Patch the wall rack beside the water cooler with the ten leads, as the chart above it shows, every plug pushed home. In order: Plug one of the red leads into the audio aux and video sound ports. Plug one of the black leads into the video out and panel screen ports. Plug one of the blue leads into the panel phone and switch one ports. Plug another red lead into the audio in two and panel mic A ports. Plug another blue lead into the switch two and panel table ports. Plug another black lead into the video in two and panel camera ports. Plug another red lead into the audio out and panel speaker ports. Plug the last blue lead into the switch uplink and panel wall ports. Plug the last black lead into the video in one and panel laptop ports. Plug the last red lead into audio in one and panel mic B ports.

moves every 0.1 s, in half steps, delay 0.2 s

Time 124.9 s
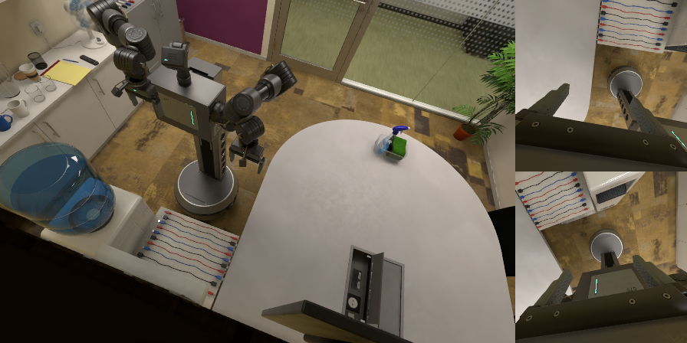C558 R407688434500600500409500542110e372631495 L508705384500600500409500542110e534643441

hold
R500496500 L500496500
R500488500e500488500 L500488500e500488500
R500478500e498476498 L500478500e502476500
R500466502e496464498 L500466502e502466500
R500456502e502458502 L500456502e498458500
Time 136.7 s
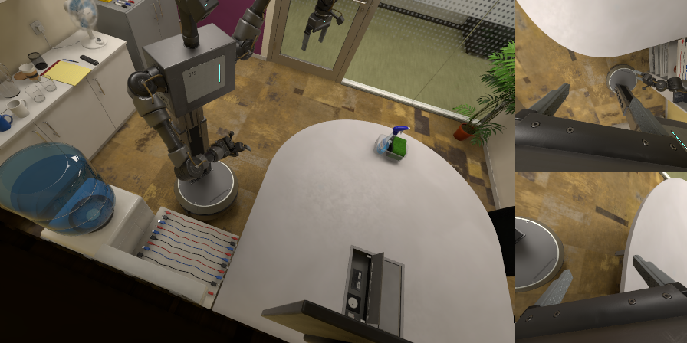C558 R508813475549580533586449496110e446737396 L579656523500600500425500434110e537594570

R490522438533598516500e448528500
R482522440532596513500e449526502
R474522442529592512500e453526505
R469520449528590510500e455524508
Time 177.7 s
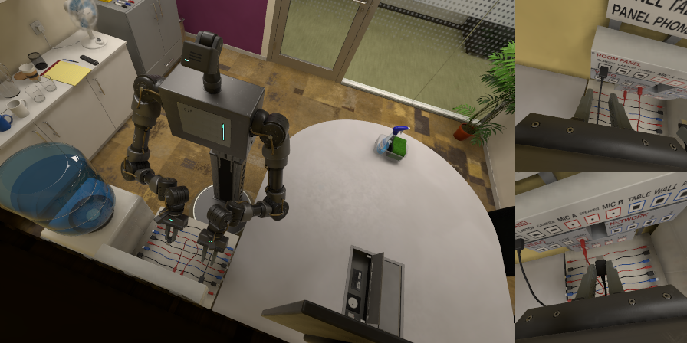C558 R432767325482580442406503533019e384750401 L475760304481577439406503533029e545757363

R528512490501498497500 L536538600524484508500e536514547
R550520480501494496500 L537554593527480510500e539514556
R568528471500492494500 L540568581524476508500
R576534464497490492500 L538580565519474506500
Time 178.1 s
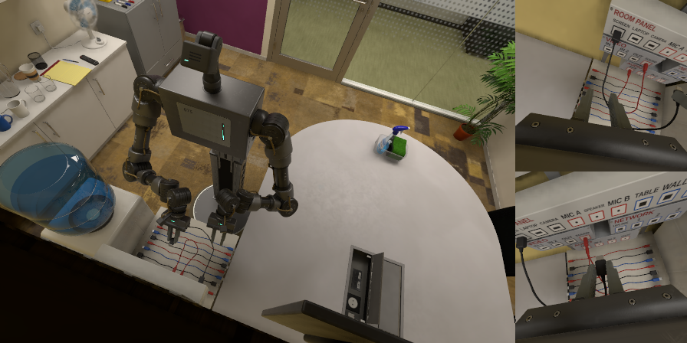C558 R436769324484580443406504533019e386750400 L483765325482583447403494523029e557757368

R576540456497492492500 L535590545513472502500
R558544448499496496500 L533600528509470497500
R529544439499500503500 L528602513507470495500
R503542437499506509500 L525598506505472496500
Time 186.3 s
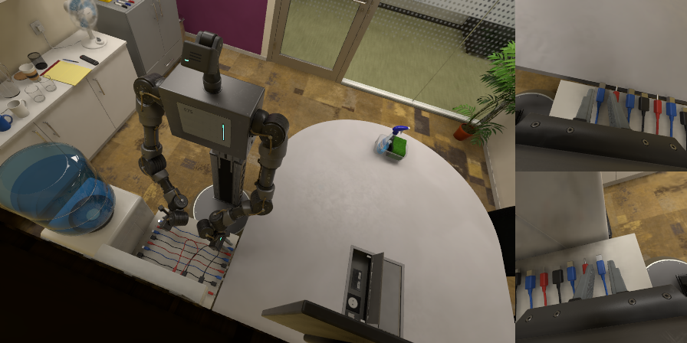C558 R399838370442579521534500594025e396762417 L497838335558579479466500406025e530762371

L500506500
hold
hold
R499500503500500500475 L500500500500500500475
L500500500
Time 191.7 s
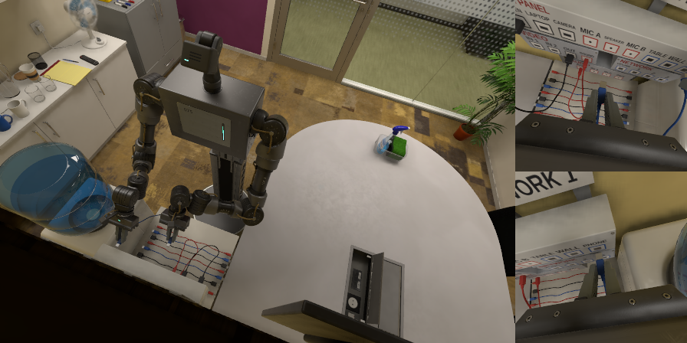C558 R381769324479579442406500534013e386762423 L433767325478580444405497532013e517751354

R497500491
R496500489
R495500487
R495498485
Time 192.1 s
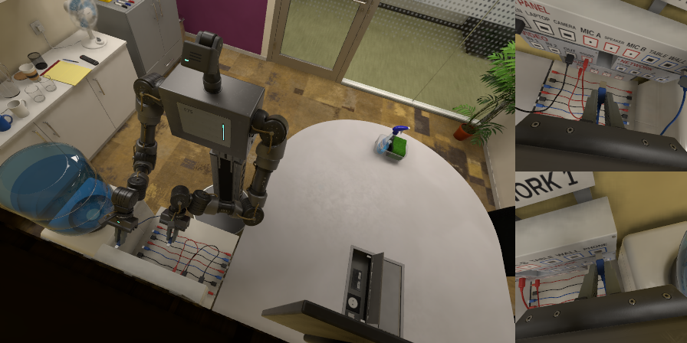C558 R381769322479578442406500534013e387762422 L433767325478580444405497532013e517751354

R494500483
R493500479
R493500479
R489500476
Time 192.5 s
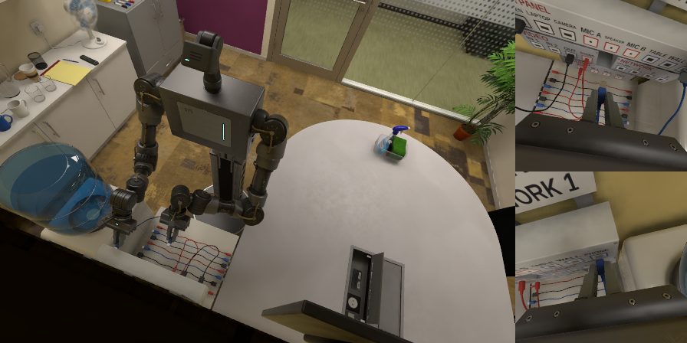C558 R380769320479579442406500534013e388761420 L433767325478580444405497532013e517752354

R491500474
hold
hold
R493502486
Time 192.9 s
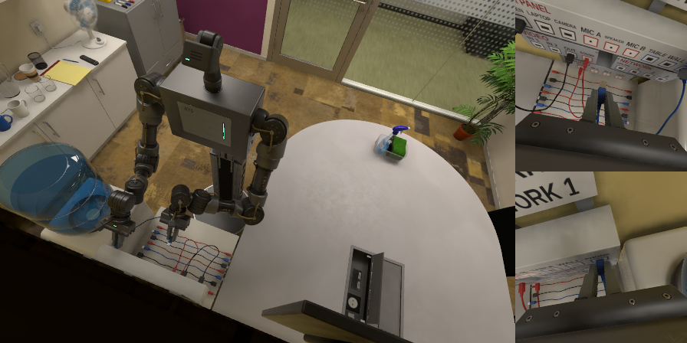C558 R379769318479580443406500534013e390761417 L433767326478580444405497532013e517751354

R495502493 L497504492
R499502498
R501502502
hold
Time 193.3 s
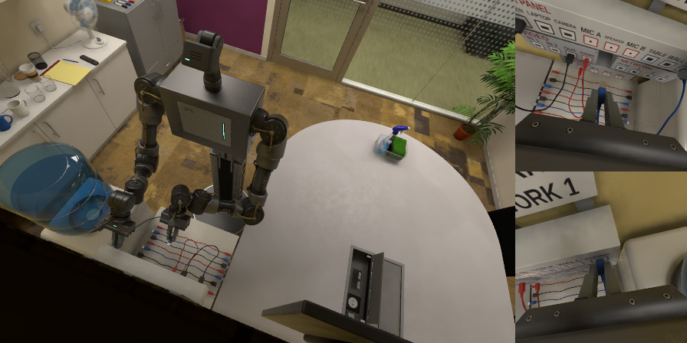C558 R379769318479579443406500534013e390761418 L433767325478580444405497532013e517752354

hold
R501500502500500500510
L498500501
hold
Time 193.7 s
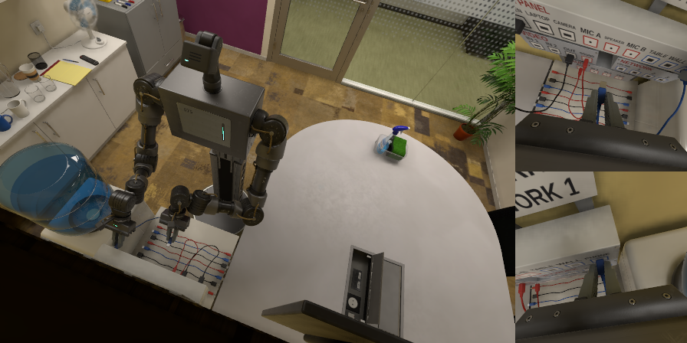C558 R379769318479578441406500534013e389761419 L433767325478580444405497532013e517751354

hold
R499496503
R505486513
R511472526501500502500 L502500499
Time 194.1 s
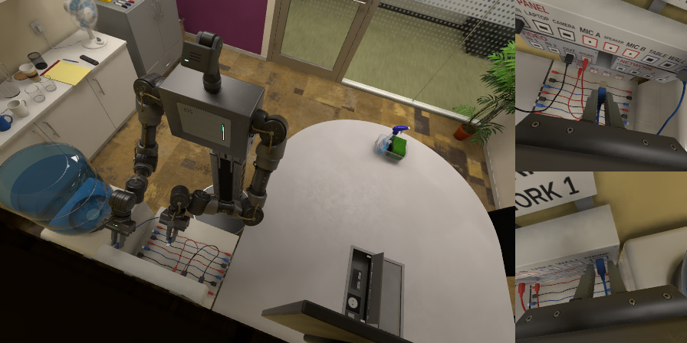C558 R379769319479578442406500534023e389761419 L433767325478580444405497532013e517751354

R517466543501502504500
R521466558500502506500
R528468577500504506500
R535476592503506501500
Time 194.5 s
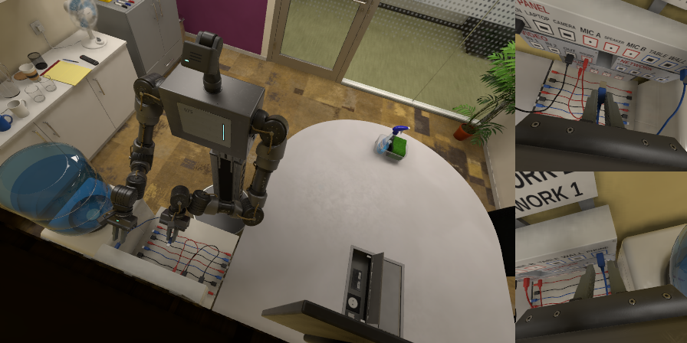C558 R381765324477578442406499535023e381760421 L433767325478580444405497532013e517751354

R537494593505510490500
R540512588507512478500 L498500501
R541524579508514469500 L483506506499502503500
R536530572507514466500 L462514512496506506500
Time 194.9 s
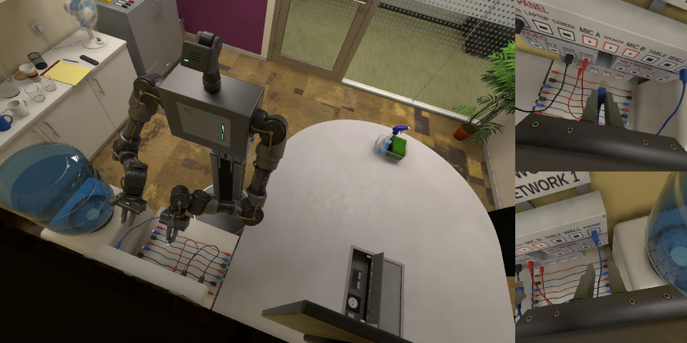C558 R388760341474579444408498539023e364754428 L433767325478580444405497532013e517751354

R533534569506512464500 L438524518494508506500
R531538568504512464500 L425530522494510508500
R526554567504518471500e533518586 L416536519495510510500
R521572565503524478500e518508593 L417540511494510508500
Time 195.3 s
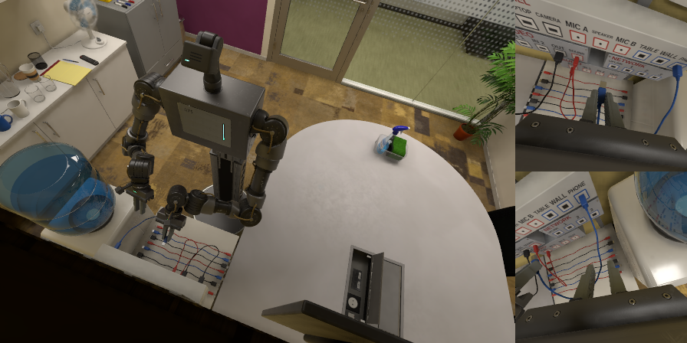C558 R395766357489585449414517548023e371760441 L425770327474578443407495535013e514749352

R507584550504528492500 L433542490498504501500
R496590536503530503500 L449542469501500496500
R491584522503528508500 L465540455504494492500
R492580518505524509500 L475538447505492490500
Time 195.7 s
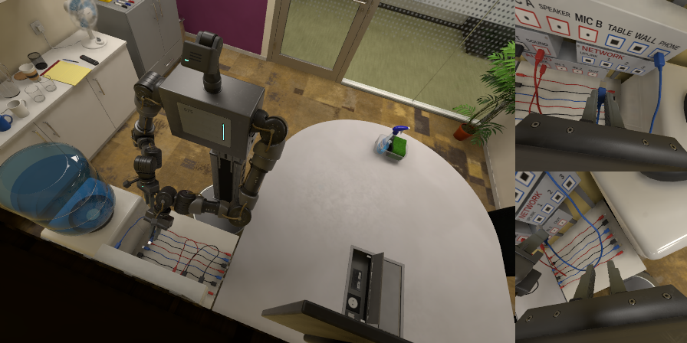C558 R400780369495588452426529561023e375762459 L409779328469575441409493540013e503745351

R491564516505520509500 L481530454505492490500
R493546511504516505500 L489522464504494492500
R498526507 L495512480501496496500
R504510505503502501500
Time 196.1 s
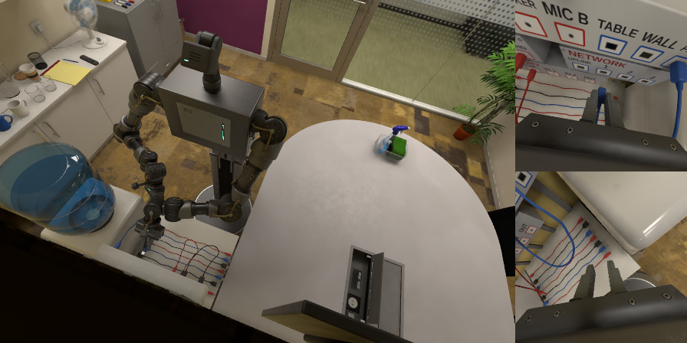C558 R397796374480588457437522574023e356752455 L403786319477578442407498536013e494743354

L501498502
R500500500500500500500
hold
hold
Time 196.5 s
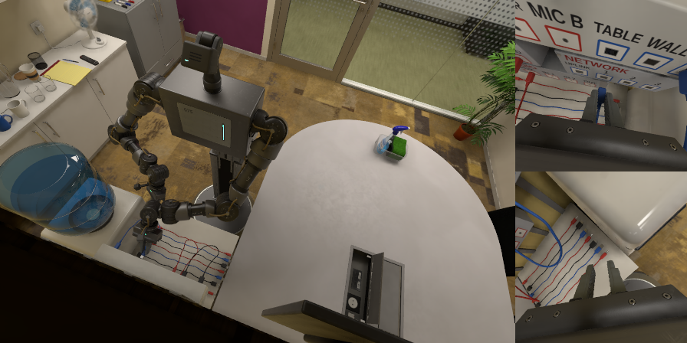C558 R397799375478589459440520577023e354751452 L402788317479579442406500534013e491742355

R500498500
hold
L501502497
L500504494502500499500
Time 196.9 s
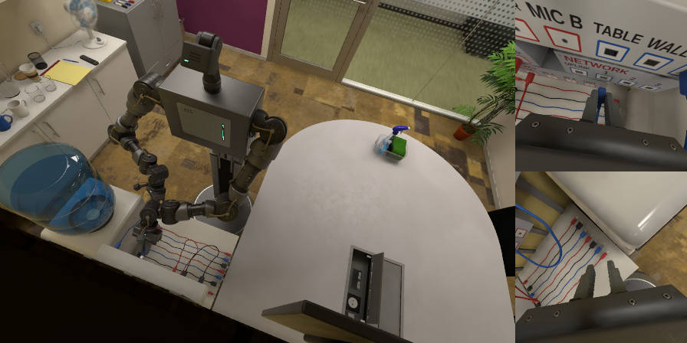C558 R397799374478589459440521577023e354751452 L402788316479579442406500534013e491742355

L497504491
L494502489
L495500487
L497498486
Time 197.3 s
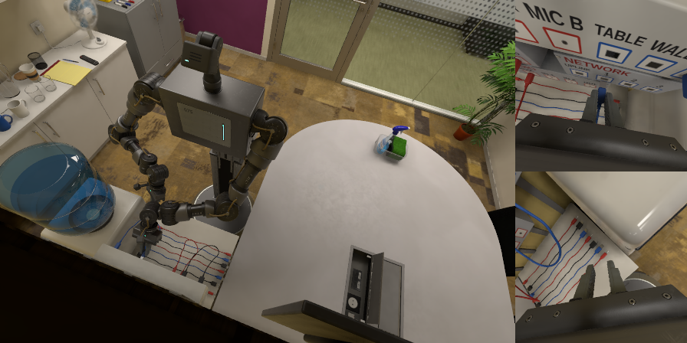C558 R397799375478589459440521577023e354751452 L402789315479579443406500534013e490741355

L497498484
L493502479
L493502479
L493502479
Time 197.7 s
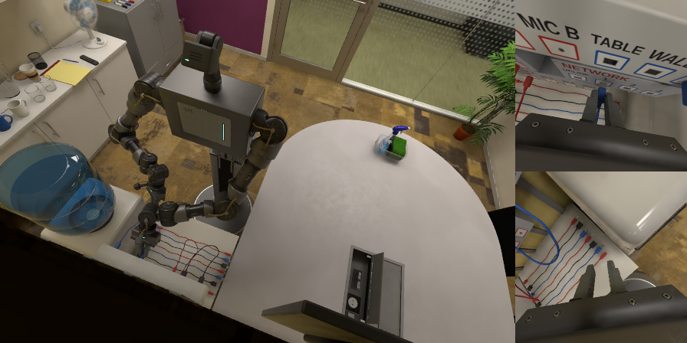C558 R397799375478588459440521577023e354751452 L401788313479579443406500534013e489740355

L491502474
L490502472
L491502476
hold
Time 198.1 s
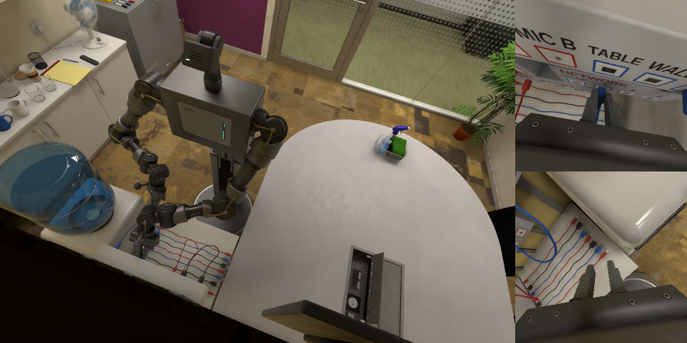C558 R397799375478588459440521577023e354751452 L400788311480580443406500534013e488739355

L493502481
L496502489
L498502494
L499502498
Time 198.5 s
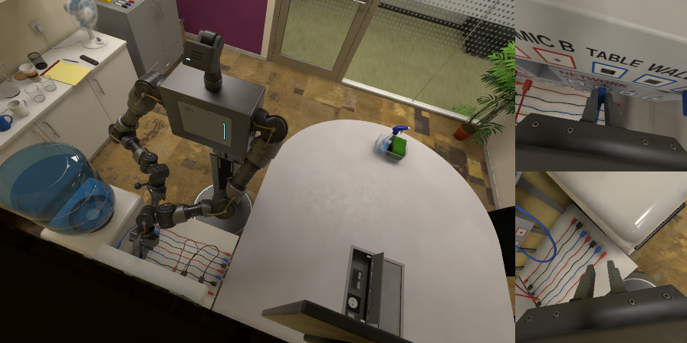C558 R397799375478588459440521577023e354751452 L400788311480580444406501534013e487739355

L499502498
L499502498
hold
hold
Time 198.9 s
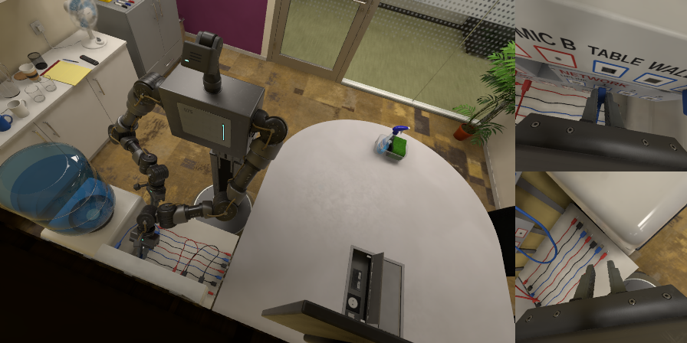C558 R397799374478589459440521577023e354751452 L400788311479579443406500534013e488740354

L499502498500500500510
hold
hold
hold
L502494506
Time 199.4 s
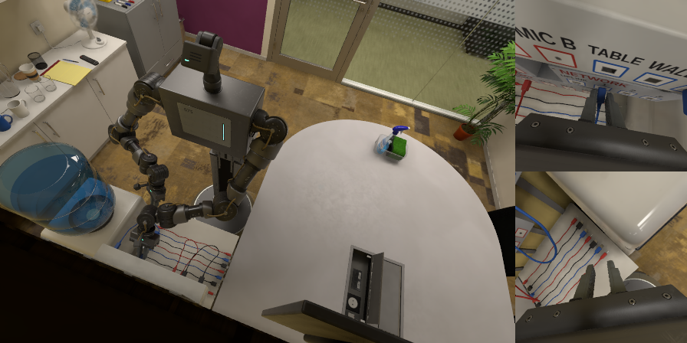C558 R397799375478589459440521577023e354751452 L400788311479579442406500534023e488740354

L507480519
L514470533502502499500
L520466550504506501500
L528468566509508501500
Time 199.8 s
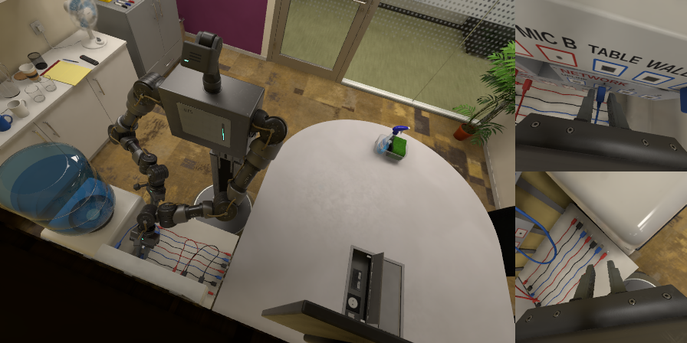C558 R397799374478589459440521577023e354751452 L401787312479579443406500534023e489740354

L536470583513510500500
L550482586513504500500
L569500581513494502500
L584520570514484504500
